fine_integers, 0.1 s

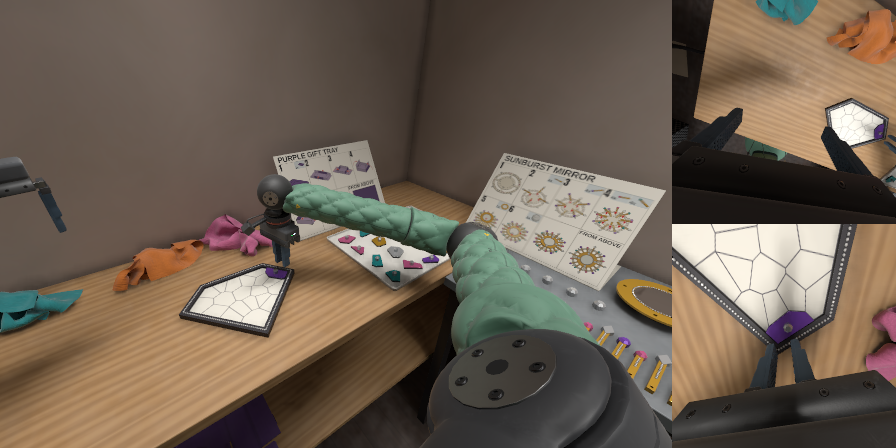R 686 -461 56, 0 0 -100, 100 6 0, 20. L 788 -9 294, 0 0 -100, 0 -100 0, 110. Base. Camera 125 -70 551, 59 -64 -49, -74 -68 1
68603,-46139,5566,-21461,-22868,0,2048,78842,-921,29433,-31395,-7,37,11000,0,0,0

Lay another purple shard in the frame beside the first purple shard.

66582,-50606,6579,-23361,-20903,-8,2048,78803,-957,29466,-31387,-5,41,11000,1,1,1
